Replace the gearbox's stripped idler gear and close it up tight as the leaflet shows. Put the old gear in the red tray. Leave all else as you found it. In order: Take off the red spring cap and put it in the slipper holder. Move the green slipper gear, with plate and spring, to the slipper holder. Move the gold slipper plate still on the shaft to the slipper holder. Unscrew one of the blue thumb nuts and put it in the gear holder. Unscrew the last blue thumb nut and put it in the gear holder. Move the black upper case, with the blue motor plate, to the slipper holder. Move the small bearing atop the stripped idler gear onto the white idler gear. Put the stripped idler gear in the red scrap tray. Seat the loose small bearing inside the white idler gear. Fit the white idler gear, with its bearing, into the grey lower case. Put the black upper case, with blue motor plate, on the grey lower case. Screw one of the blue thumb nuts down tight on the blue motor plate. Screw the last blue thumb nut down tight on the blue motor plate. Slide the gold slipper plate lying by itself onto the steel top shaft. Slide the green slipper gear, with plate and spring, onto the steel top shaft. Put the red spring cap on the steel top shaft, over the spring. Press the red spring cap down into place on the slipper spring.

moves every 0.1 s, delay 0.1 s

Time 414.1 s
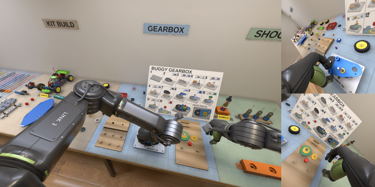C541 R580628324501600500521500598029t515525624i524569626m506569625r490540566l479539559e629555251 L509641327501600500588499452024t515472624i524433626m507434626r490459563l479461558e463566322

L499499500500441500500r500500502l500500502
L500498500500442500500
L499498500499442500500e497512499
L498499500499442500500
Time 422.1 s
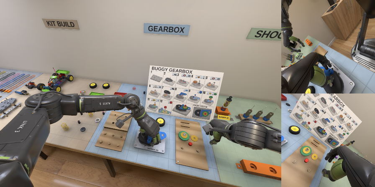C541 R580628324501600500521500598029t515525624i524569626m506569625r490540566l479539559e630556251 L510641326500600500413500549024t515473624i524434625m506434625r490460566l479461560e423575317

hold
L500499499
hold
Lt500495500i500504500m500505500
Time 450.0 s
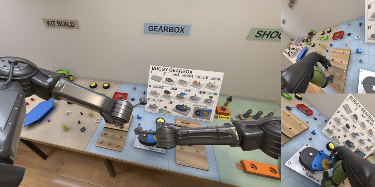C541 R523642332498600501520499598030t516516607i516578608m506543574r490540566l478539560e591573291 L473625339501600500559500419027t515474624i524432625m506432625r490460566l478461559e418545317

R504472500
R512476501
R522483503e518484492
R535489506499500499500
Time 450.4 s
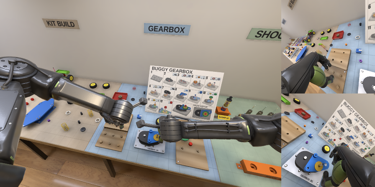C541 R527632333498600501520499598030t516516607i516578608m506543574r490540566l478539560e595568291 L473625339501600500559500419027t515474624i524432625m506432625r490460566l478461559e419545317

R541491507
R538493506499500499500
R530494504
R520495503
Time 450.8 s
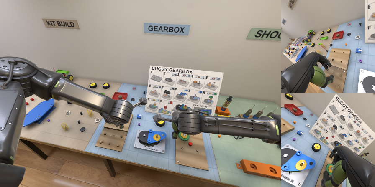C541 R542629336500600500520500598030t516516607i516578608m506543574r490540566l478539560e605563284 L473625339500600500559500419027t515474624i524432625m506432625r490460566l478461559e418545317

R511497502
R505498501
hold
hold
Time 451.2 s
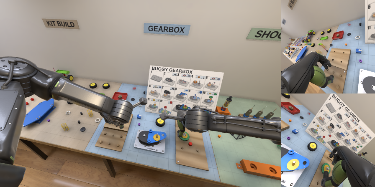C541 R547628337500600500520500598030t516516607i516578608m506543574r490540566l478539560e610562280 L473625339500600500559500419027t515474624i524432625m506432625r490460566l478461559e418545317

hold
Rt500499501i499501502m500500501
Rt501495509i500508511m499502514
Rt501486515i502518516m498517537
Rt501478514i504522512m499541546
Rt499479506i507516504m501552533
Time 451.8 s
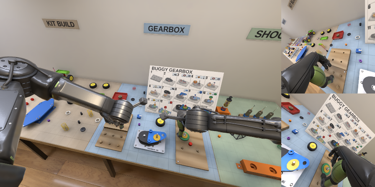C541 R547628337500600500520500598052t517506620i517594623m505551603r490540566l478539560e610562280 L473625339500600500559500419027t515474624i524432625m506432625r490460566l478461559e418545317

Ri506507500m502542512
Rt498494499m501526502
Ri501501500
Rm500505500
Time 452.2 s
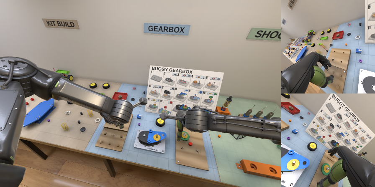C541 R547628337500600500520500598096t515488623i523605624m506604626r490540566l478539560e610562280 L473625339500600500559500419027t515474624i524432625m506432625r490460566l478461559e418545317

hold
Rt500501501i500498501m500499500
R503500499t500512501i500485501m500488499
R508503500m500488500
R516507502t500513501i500489500m500489500e507499493
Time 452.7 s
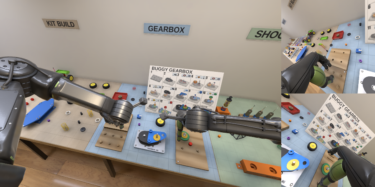C541 R547628337500600500520500598096t515490624i523600626m506603626r490540566l478539560e610562280 L473625339500600500559500419027t515474624i524432625m506432625r490460566l478461559e418545317

R524511504
R526515504t500504499i500498500m500495500
R521518502m500496500
R513516501t500502500i500498500m500498500r500500499
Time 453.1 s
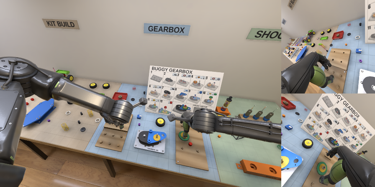C541 R556633339500600500520500598071t515504625i523589626m506591625r490540566l478539560e614563276 L473625339500600500559500419027t515474624i524432625m506432625r490460566l478461559e418545317

R505511500t500507500i500496500m500496500r500500497l501501498
R501506499t500502500i500499500m500498500r500500499l501500500
R499502499t500499500i500501500m501500500r500500501
Rm500501500l500500501
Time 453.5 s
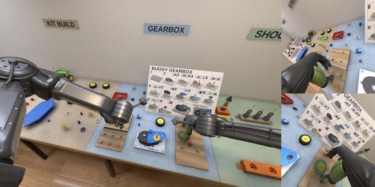C541 R560639339500600500520500598063t515508625i523587626m506587625r490540565l479539559e615566274 L473625339500600500559500419027t515474624i524432625m506432625r490460566l478461559e418545317

Rm500501500
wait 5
R499499499
hold
hold
hold
R500505499
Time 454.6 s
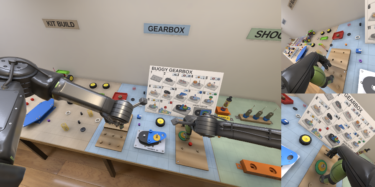C541 R559639339500600500520500598067t515506625i523588626m506588625r490540566l479539559e615566274 L473625339500600500559500419027t515474624i524432625m506432625r490460566l478461559e418545317

R500512499
R500518499
R499519499e494510504
R499516499e495506504
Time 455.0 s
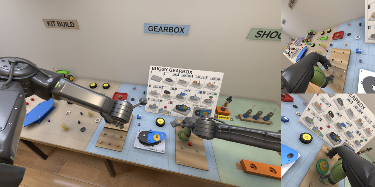C541 R559644339500600500520500598067t515506625i523588626m506588625r490540566l479539559e614569274 L473625339500600500559500419027t515474624i524432625m506432625r490460566l478461559e418545317

R500511499e496505503
R500505499e498504501
hold
hold
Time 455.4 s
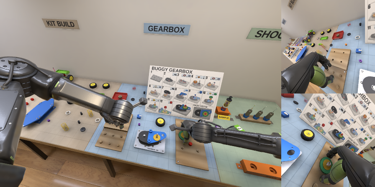C541 R559649339500600500520500598067t515506625i523588626m506588625r490540566l479539559e613571275 L473625339500600500559500419027t515474624i524432625m506432625r490460566l478461559e418545317

hold
Rt500504500i500496500m500495500
hold
Ri500496500m500495500
Rt500503500i500496500m500495500
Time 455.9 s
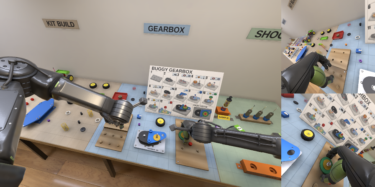C541 R559649339500600500520500598060t515509625i523584626m506584625r490540566l479539559e613571275 L473625339500600500559500419027t515474624i524432625m506432625r490460566l478461559e418545317

Rt500503500i500496500m500495500
Rt500503500i500495500m500495500
Rt500504500i500495500m500500499
Ri500499500
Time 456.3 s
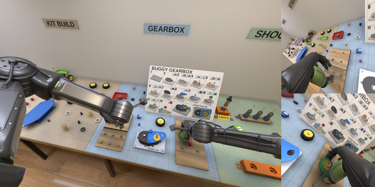C541 R559649339500600500520500598053t515512625i523580626m506580626r490540566l479539559e613571275 L473625339500600500559500419027t515474624i524432625m506432625r490460566l478461559e418545317

Rt500502500i500499500m500497500
Rt501506499i500497499m500494499r500500498l500500498
Rt501511499i500494499m500492499r500500497
Rr500500497l501500497
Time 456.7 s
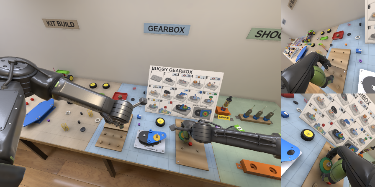C541 R559649339500600500520500598051t515513624i524579625m506579625r490540564l479539558e613571275 L473625339500600500559500419027t515474624i524432625m506432625r490460566l478461559e418545317

Rt501511499i499493500m500492499r500500497
Rr500500497l501501497
Rr500500497
Rr500500497l500500498
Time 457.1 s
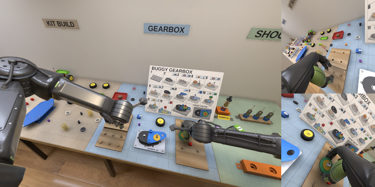C541 R559649339500600500520500598050t515513624i523579626m506579625r490540561l479540555e613571275 L473625339500600500559500419027t515474624i524432625m506432625r490460566l478461559e418545317

Rr500501497l500500498
hold
hold
R499496499r499501498l500501499
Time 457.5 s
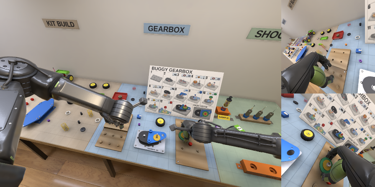C541 R559649339500600500520500598050t515513624i523579626m506579626r491541558l479540553e613571275 L473625339500600500559500419027t515474624i524432625m506432625r490460566l478461559e418545317

R499492499
R499487499
R498484499t500512499i500494499m500494499r500501499l500501499
R495480499
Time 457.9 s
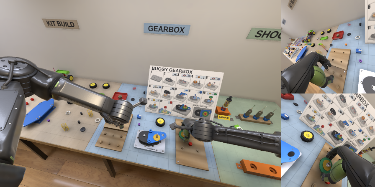C541 R559645339500600500520500598050t515513625i523578626m506578626r490542556l478541552e614569275 L473625339500600500559500419027t515474624i524432625m506432625r490460566l478461559e418545317

R492475498
R489470498
R484469498e494484509
R477474497
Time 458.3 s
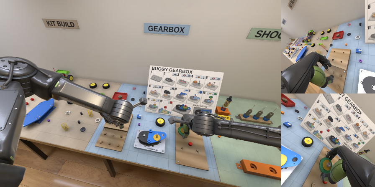C541 R554634339500600500520500598050t515513625i524578625m506578626r490542556l478542551e613564277 L473625339500600500559500419027t515474624i524432625m506432625r490460566l478461559e418545317

R471480496
R466487495
R463493494
R465497494e474502520
